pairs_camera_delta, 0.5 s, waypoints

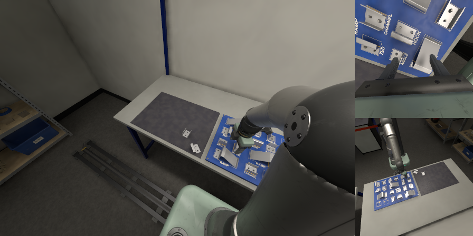R 297 139 612, 1 64 77, 0 77 -64, 72. Base. Camera 660, 0 -64 -77

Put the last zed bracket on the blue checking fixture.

position x=-204 y=-1 z=+29 rotation rx=-0.2 ry=-10.5 rz=-12.1 | base forward=+0 left=+0 turn_left=+0.0
